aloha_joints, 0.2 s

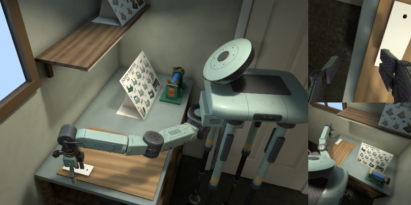R joints -52 106 84 43 83 106 7, 806 325 85, 0 0 -100, -1 -100 0, 70. Torso joints 587. Base. Camera 432 1051 1082, 3 -79 -61, -100 -6 3
[-0.907, 1.853, 1.467, 0.756, 1.443, 1.842, 0.125, 0.58, 0.587, 0.000, 0.000, 0.000]

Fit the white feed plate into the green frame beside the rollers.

[-0.906, 1.853, 1.468, 0.754, 1.444, 1.843, 0.126, 0.58, 0.587, 0.007, 0.034, -0.084]
